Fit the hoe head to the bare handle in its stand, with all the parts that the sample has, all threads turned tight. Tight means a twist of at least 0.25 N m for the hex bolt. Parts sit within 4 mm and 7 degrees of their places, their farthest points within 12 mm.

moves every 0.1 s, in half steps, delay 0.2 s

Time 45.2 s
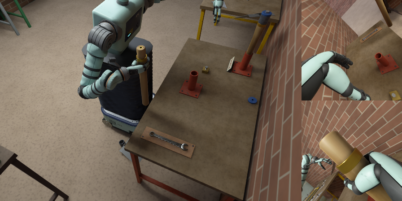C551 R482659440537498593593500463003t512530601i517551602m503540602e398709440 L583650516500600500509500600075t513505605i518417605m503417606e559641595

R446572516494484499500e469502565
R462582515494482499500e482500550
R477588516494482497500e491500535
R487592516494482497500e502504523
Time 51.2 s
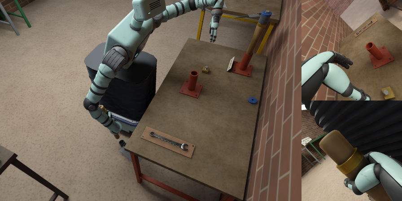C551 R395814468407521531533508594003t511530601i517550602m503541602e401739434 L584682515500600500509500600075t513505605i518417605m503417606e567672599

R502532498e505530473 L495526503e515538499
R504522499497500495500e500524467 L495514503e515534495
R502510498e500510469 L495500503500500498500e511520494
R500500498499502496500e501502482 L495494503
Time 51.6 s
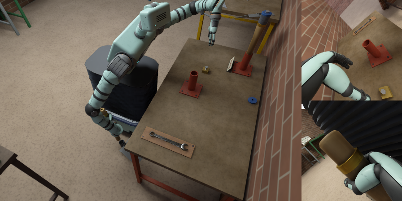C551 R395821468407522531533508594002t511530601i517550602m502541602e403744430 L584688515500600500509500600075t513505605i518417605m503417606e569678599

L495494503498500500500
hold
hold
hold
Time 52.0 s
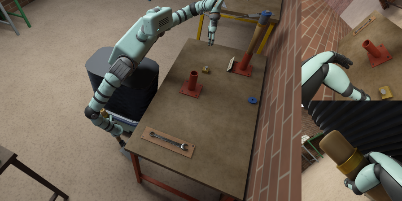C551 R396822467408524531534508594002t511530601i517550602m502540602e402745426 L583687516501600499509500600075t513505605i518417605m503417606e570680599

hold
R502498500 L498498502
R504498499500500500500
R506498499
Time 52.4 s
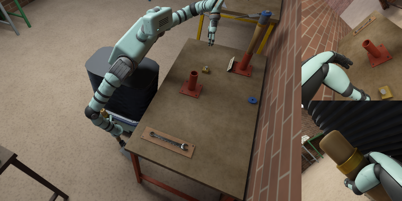C551 R396822467408523531534508594002t511530601i517550602m502540602e403745426 L583687516501600500509500600075t513505605i518417605m503417606e570680599

R511498496502500502500
R515498495501500504500
R518500493503500505500
R520500494503500505500
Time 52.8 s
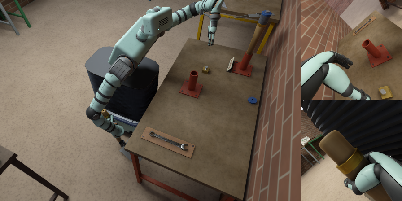C551 R398822466407520531533508594002t511530601i517550602m502540602e405747425 L583687516501600500509500600075t513505605i518417605m503417606e570680599

R522500492503500505500
R522500492503500507500
R518500493503500505500
R515500495503500505500t507530484
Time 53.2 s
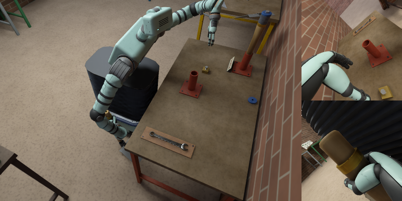C551 R403822465406513532533507594002t511530601i517550602m502540602e411751424 L583687516501600500509500600075t513505605i518417605m503417606e570680599

R511498496
R509498498502500500500
hold
hold
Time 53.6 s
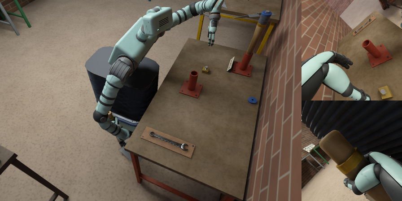C551 R406823463406510532533506594002t512530601i517551602m502540602e414752424 L583687516501600500509500600075t513505605i518417605m503417606e570680599

R500496500
hold
hold
R498500502
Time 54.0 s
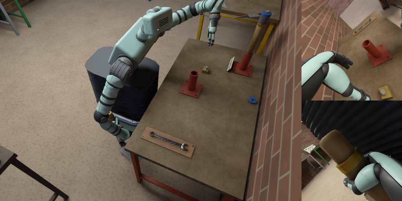C551 R406823464406509532533505594002t513530601i517551602m502540602e415753424 L583687516501600500509500600075t513505605i518417605m503417606e570680599

R495502503501498496500
R498502502
R500502500499500496500
R502504498
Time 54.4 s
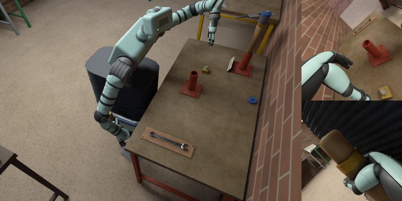C551 R406824464406510532532504595002t513530601i517551602m502540602e415754425 L583688516500600500509500600075t513505605i518417605m503417606e570680599

R502504498
R502502498
R505498497
R507498497
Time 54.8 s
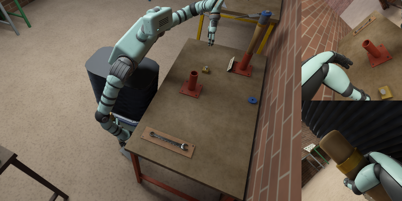C551 R406825463406510532533504594002t513530601i517551602m502540602e416754425 L583688516500600500509500600075t513505605i518417605m503417606e570680599

R507498495
R507498495
R507498493
R509498494
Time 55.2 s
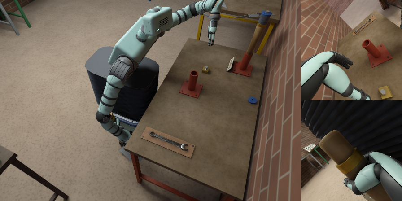C551 R408826462406511532533504594002t513530601i517551602m502540602e417755425 L583688516500600500509500600075t513505605i518417605m503417606e570680599

R509498496
R507498495
R505500497
R504502499
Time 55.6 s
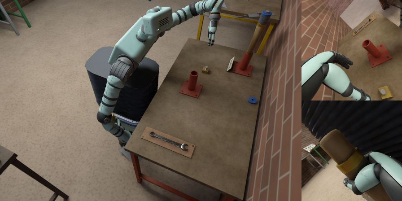C551 R410826461406510532533504594002t513530601i517551602m502540602e419755424 L583688516500600500509500600075t513505605i518417605m503417606e570680599

R502502498
R500502498
R500504500t504530484
hold
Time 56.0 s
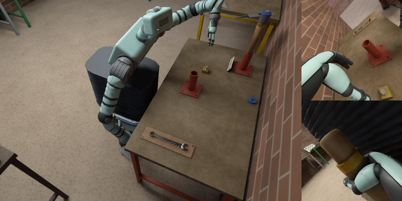C551 R410827461406510532533504594002t513530601i517551602m502540602e420756425 L583688516500600500509500600075t513505605i518417605m503417606e570680599

hold
hold
R500494500
hold
R500492500
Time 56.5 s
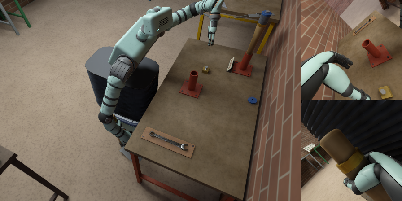C551 R410828461406511532533504594002t513531601i517551602m502540602e420757425 L583688516500600500509500600075t513505605i518417605m503417606e570680599

R498490502499500496500
R495492503
R495494503497500493500
R495496505
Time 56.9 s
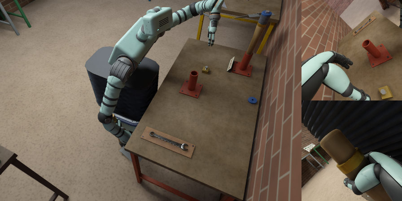C551 R410827461406511532533505594002t512531601i517551602m502540602e420756424 L583687516501600500509500600075t513505605i518417605m503417606e570680599

R493498505497500493500
R493502505497500493500
R493504507497500493500
R491506506497500493500
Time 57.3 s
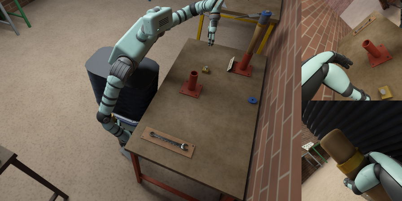C551 R409827461406514532533505594002t513531601i517550602m502540602e418755425 L583688516500600500509500600075t513505605i518417605m503417606e570680599

R489506506495500493500
R488508508495500493500
R488510510496500491500
R488508510496500491500
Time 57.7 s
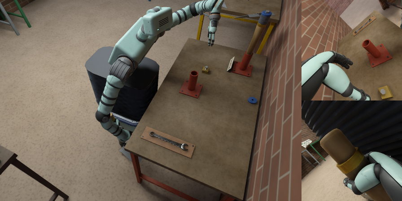C551 R406830463407518531533506594002t513531601i517550602m502540602e416755426 L583688516500600500509500600075t513505605i518417605m503417606e570680599

R488508508495500493500t503530484m502494498
hold
R498500502
Rm500497499
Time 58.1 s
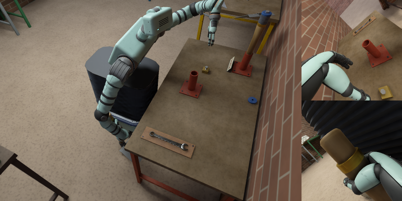C551 R404832465408522531533508594002t513531601i518550602m504541602e414755428 L583688516500600500509500600075t513505605i518417605m503417606e570680599

hold
hold
R495500505499498496500
R488502510497498493500m499495498
R484504511496500491500
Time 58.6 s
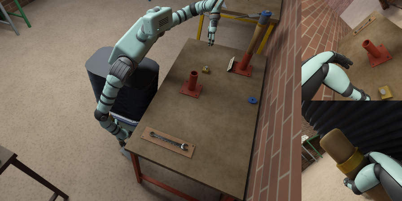C551 R404832465408523531533508594003t513531601i518551602m505542603e414755428 L583688516500600500509500600075t513505605i518417605m503417606e570680599

R479506512494500489500
R477510516494500489500m501493497
R476514518494500489500
R479518514494500489500
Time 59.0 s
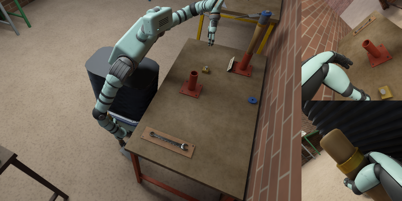C551 R400834468409529529534510594003t513531601i518551602m503541603e409753431 L583688516500600499509500600075t513505605i518417605m503417606e570680599

R484520511494500489500m500495498
R490518508496498491500
R495518503497498493500
R500516502
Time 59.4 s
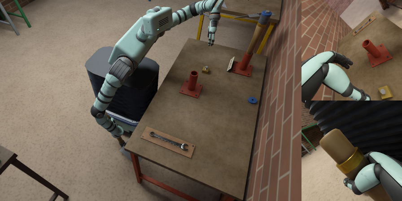C551 R395839471411537528534512593003t513531601i518550602m505541603e408754434 L583688516500600500509500600075t513505605i518417605m503417606e570680599

R502514500499500496500
R502510498
R504506499
hold
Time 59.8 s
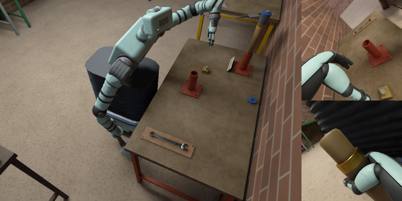C551 R395843471412539528535512593003t513531601i518550602m505541603e410756436 L583688516500600500509500600075t513505605i518417605m503417606e570680599

hold
R500498500
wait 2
R500496500500496500500
R498496498498490500500
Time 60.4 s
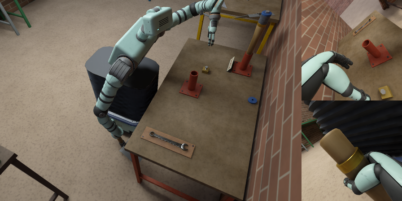C551 R395844471412539528535512593003t513531601i518550602m505541603e411757436 L583688516500600499509500600075t513505605i518417605m503417606e570680599

R498496498496484501500
R498494498495480503500
R499494496493476503500
R501496496493472503500t504530484m500494497
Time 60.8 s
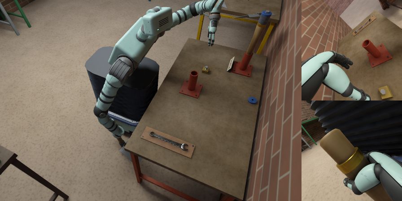C551 R395844470409538519527515595003t513531601i518550602m505541603e412757436 L583688516500600500509500600075t513505605i518417605m503417606e570680599

R501496496493472503500
R501494496493472503500
R501494496493476503500
R502496498493480503500m499496498
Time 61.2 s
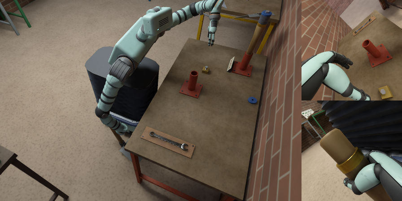C551 R395844468406534499507522597002t513531601i518550602m505541603e415758435 L583688516500600500509500600075t513505605i518417605m503417606e570680599

R500496498496484501500
R500496498500490500500
Ri499489497m499494498
R500496500500498498500
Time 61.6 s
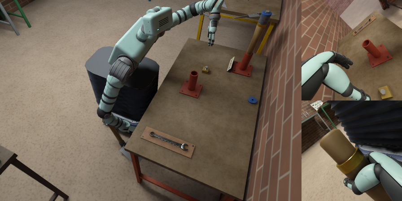C551 R395843467406531485493526596002t513531601i518551602m505541602e416759436 L583688516500600499509500600075t513505605i518417605m503417606e570680599

hold
Rm501492496
hold
hold
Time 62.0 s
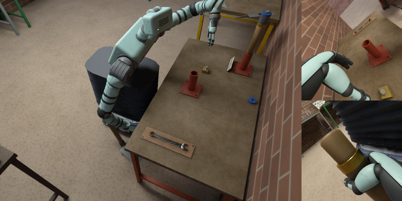C551 R395843467406531484492525596002t512531601i516551602m502540602e416759436 L583688516500600500509500600075t513505605i518417605m503417606e570680599

B499500502
R500498502500502498500 B499501504
R498498502 B498501505
R498498500498502498500 B497501505
R498496500498504498500 B497501507
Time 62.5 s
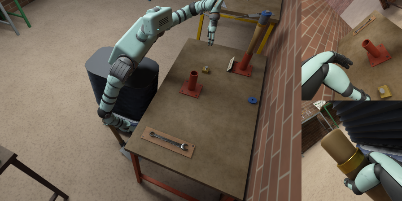C551 R395843467406531484491525596002t512531601i516551602m502540602e417759436 L583688518500600499508500600075t513505605i518417605m503417606e569680601

B497501508
R498496500500504498500 B496501509
R498498500500504498500 B496501511
R496498501498504498500 B495502512
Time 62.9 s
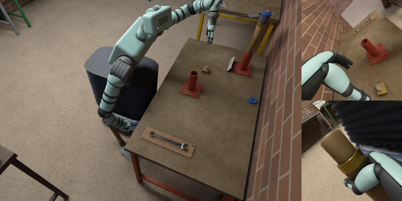C551 R395843467406531484492525596002t512531601i516551602m502540602e417759436 L582688522500600500506500600075t513505605i518417605m503417606e566680605

R498496502498506498500 B495502513
R496496499500506498500 B494502514
R496496499500506498500 B494502515
R496496501500506498500 B494502516
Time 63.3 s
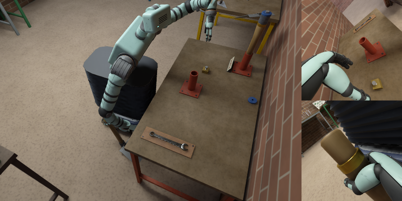C551 R395843467406531484492525596002t512531601i516551602m502540602e419759437 L581688530500600500502500600075t513505605i518417605m503417606e561680612

R496496501500506498500 B493502517
R496496499498508498500 B492503518
R494496499498508498500 B492503519
R496496501501508496500 B492503520
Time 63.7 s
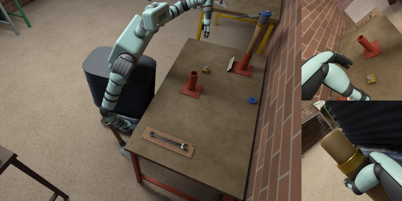C551 R395843467406531484492526596002t512531601i516551602m502540602e420758438 L578688539500600500496500600075t513505605i518417605m503417606e554680620

R496498501501508496500 B492503520
R494496499500508498500 B492503521
R494496499500508498500 B491503522
R494498501498508498500 B491503522
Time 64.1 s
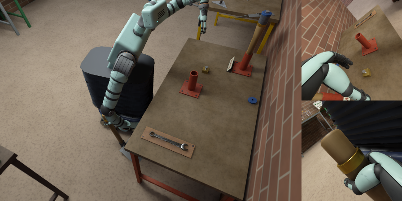C551 R395843467406531484492525596002t512531601i516551602m502540602e422757439 L574688551501600500490500599075t513505605i518417605m503417606e545680630

R494498501498510498500 B491503522
R496496499500510498500 B491503523
R496496499500508498500 B490503524
R494496501498508498500 B490503524
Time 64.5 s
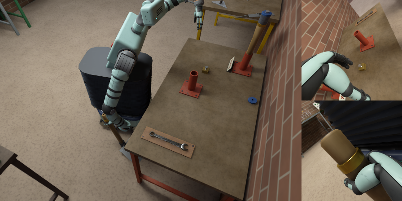C551 R395843467406531484492525596002t512531601i516551602m502540602e424757441 L569688563501600500483500599075t513505605i518417605m503417606e535680640

R494498501499510496500 B490503524
R494498499500510498500m502492495 B490503524
R494496499500510498500 B491504524
R494496499500510498500m502493496 B491504524
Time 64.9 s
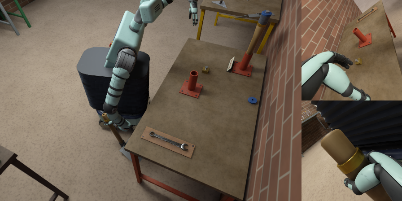C551 R395843467406531484491525596002t512531601i516551602m503540602e426756443 L562688576501600500476500597075t513505605i518417605m503417606e523680650

R494496499500508498500t504530484m501495498 B490503524
R494498501500508498500 B490503524
R494498501498510498500 B490503524
R496496501501510496500m500496499 B490503523
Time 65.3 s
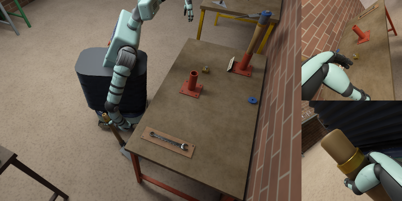C551 R395843467406531483491525596002t512531601i516551602m504540601e428756445 L555688588501600500468500595075t513505605i518417605m503417606e510680659

R494496499501508496500 B491503523
R494496499500508498500 B491503523
R496496499500508498500 B491503522
R496496501502508498500 B491503521
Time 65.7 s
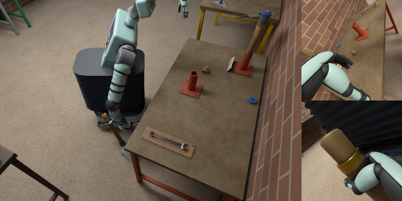C551 R396843466406531483491526596003t512531601i517551602m504541603e430755447 L547688599501600500461500592075t513505605i518417605m503417606e497680667

R494498501502508498500 B492503521
R494498501500508498500 B492503521
R496496499500506498500 B492503520
R496496499500506498500 B492503519
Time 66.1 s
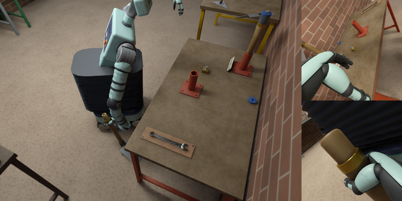C551 R396843467406531484492526596003t512531601i517551602m504541603e431755449 L540687608501600500456500590075t513505605i518417605m503417606e488680671

R496496499501506496500 B493503518
R496496499501506496500 B493502517
R496496499500506498500 B493502516
R496498499502506498500m500494497 B494502515
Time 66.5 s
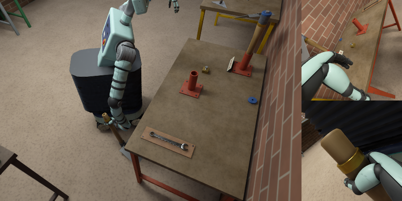C551 R396843467407531483491526596003t512531601i517551602m504541603e432754452 L532688617501600500450501587075t513505605i518417605m503417606e474680678

R496498499502506498500 B494502514
R498496500500504498500 B495502513
R496496499500504498500 B495502512
B496501511
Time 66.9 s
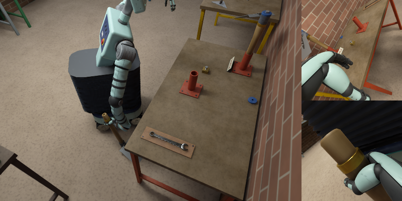C551 R396843467406531483491526596002t512531601i517551602m504541602e433755454 L527688622501600500447500585075t513505605i518417605m503417606e467680680

R498498502501502496500 B496501509
R498498502501504496500 B497501508
B497501507
B498501506
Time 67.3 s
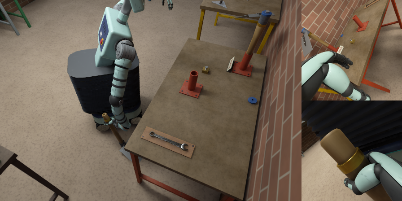C551 R396843467407531483491526596002t512531601i517551602m504541602e434755455 L522688626501600500444500583075t513505605i518417605m503417606e460680682

R500496500502502498500 B498501504
B498501503
hold
B500500501
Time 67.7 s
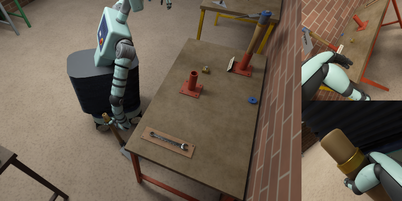C551 R396843467406531483491526596002t512531601i517551602m504540602e434755456 L520688628501600500443500582075t513505605i518417605m503417606e456681684

hold
hold
hold
R500498500500500498500 L496498497
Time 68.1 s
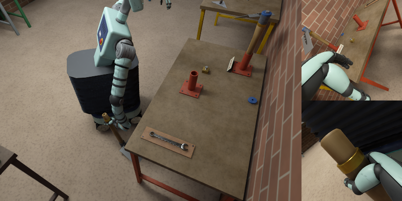C551 R396843467406531483491526596002t512531601i517551602m504540602e434755456 L520688629501600500443500582075t513505605i518417605m503417606e456681684

R500498500500498498500 L497508483502502502500
R500496500498494498500t505530484 L498520467501504506500
R500496498498490500500 L499532445502508511500
R500496498498488500500 L496542428503510515500
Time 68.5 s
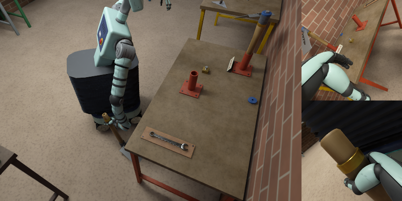C551 R396843467407531481490527596002t512531601i517551602m504541602e434755456 L519690625498600500444499583075t513505605i518417605m503417606e458681683

R500496498498486502500 L495546422503510515500
R498496498496484501500 L495548420503510515500
R498498498494480501500 L496548418503512515500
R496498497493476503500 L496548418503512517500
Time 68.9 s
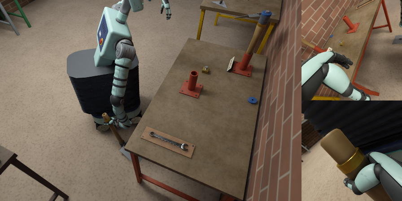C551 R396843466408528471480529593002t512531601i517551602m504540602e435755456 L519701608487599504451490587075t513505605i518417605m503417606e471685677

R498498500491472502500 L496548418501510516500
R498498500489470502500 L496550418501510515500
R496498501490470500500 L496550418503510515500
R494498501490472500500 L496548418503510515500
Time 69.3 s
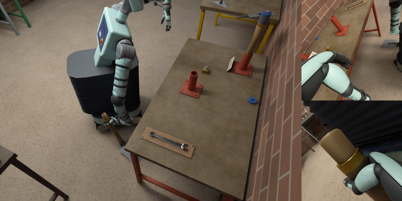C551 R396843465415522452461535585002t512531601i517551602m504540602e437756457 L518713589474596508461482590075t513505605i518417605m503417606e485690666

R495500503489474502500 L496548418501510515500
R493500505489476502500 L496548418501512515500
R493500505492478500500 L495548420501512515500
R495498505494480499500 L495546422501510515500
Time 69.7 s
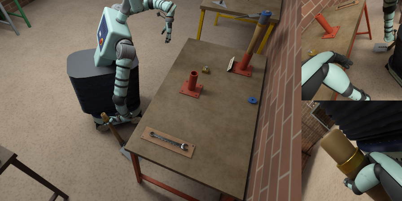C551 R395844464426516434444541572002t512531601i517551602m504540602e439759461 L517724570463592514472475593075t513505605i518417605m503417606e496695650

R495498503494484499500 L495540432502508513500
R495498503496488499500 L497534444502506511500e516530438
R495498505496492499500 L497524461501504506500
R495498503498494500500 L499514473499504504500
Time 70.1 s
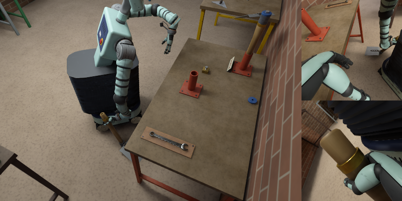C551 R394844465435512425436544563002t512531601i517551602m505540602e439761464 L516734555454587519481470594075t513505605i518417605m503417606e502701634

L498506487
hold
hold
R500498502
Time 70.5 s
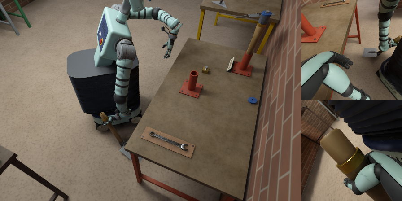C551 R394844465437511424434544561002t512531601i517551602m505540602e439761465 L516736551453586519484470594075t513505605i518417605m503417606e503703630

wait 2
L498496502
hold
L499496504
hold
L498496502
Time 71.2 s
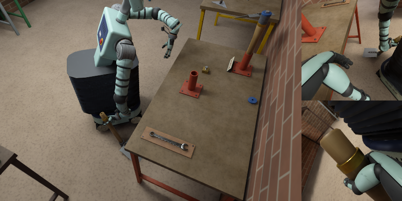C551 R394844465437511424434544561002t513531601i517551602m505540602e439761465 L517736551453586519483470594075t513505605i518417605m503417606e503703630

hold
R498498502496498497500
R495500503493498493500
R493500505492500488500
R493500505491500484500
